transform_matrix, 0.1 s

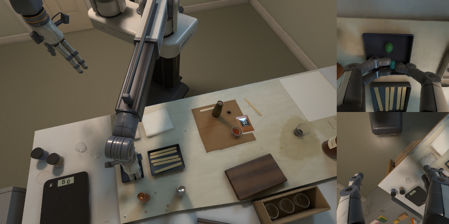R 521 80 279, 0 0 -100, 0 100 0, 126, tips 0 -75 146, 12 74 147, -12 74 147. L 670 435 7, -2 -2 -100, -72 -69 3, 6, tips 0 12 129, 12 -12 130, -12 -11 130. Camera 734 647 728, -41 -28 -87, -52 85 -3
right matrix: -1.000 -0.001 -0.001 0.521 -0.001 1.000 -0.001 0.080 0.001 -0.001 -1.000 0.279; gripper: 0.126; thumb: 0.000 -0.075 0.146; index: 0.012 0.074 0.147; middle: -0.012 0.074 0.147
left matrix: 0.689 -0.725 -0.021 0.670 -0.725 -0.688 -0.019 0.435 -0.001 0.029 -1.000 0.007; gripper: 0.006; thumb: 0.000 0.012 0.129; index: 0.012 -0.012 0.130; middle: -0.012 -0.011 0.130

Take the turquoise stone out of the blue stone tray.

right matrix: -1.000 -0.001 0.000 0.521 -0.001 1.000 0.000 0.080 0.000 0.000 -1.000 0.279
left matrix: 0.688 -0.725 -0.023 0.670 -0.725 -0.688 -0.021 0.435 -0.001 0.031 -1.000 0.013; gripper: 0.000; thumb: 0.000 0.008 0.126; index: 0.012 -0.008 0.129; middle: -0.012 -0.007 0.129
